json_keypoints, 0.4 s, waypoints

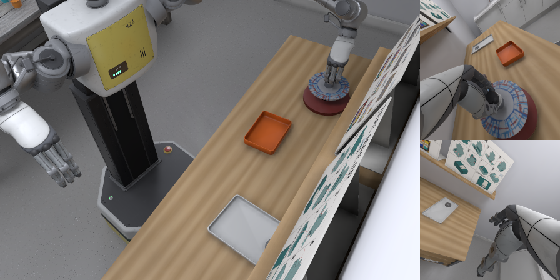R 443 -409 496, 0 0 -100, 100 0 0, 104, tips 9 -10 133, 25 112 135, 7 113 135, -11 113 131. L 577 544 124, -1 1 -100, -32 95 1, 28, tips 15 -30 134, 25 -74 136, 6 -74 135, -11 -69 132. Base. Camera 1070 -522 1187, -46 41 -78, 73 68 -7
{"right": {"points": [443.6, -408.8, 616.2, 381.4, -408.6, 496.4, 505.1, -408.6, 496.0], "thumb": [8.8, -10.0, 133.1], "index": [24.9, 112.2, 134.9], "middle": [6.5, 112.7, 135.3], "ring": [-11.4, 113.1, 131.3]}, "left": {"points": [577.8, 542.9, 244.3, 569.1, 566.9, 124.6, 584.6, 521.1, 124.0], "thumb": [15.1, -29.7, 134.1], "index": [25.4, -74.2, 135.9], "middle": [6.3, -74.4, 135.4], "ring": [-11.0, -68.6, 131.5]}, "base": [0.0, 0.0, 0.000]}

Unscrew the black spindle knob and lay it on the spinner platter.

{"right": {"points": [443.4, -409.2, 616.0, 381.1, -408.9, 496.2, 504.8, -408.9, 495.8]}, "left": {"points": [576.6, 543.4, 245.2, 561.9, 551.8, 125.4, 589.4, 536.5, 125.1], "thumb": [18.1, -60.7, 122.1], "index": [23.4, -53.1, 128.9], "middle": [6.3, -62.4, 131.4], "ring": [-11.0, -67.7, 131.5]}, "base": [0.1, 0.0, 0.000]}
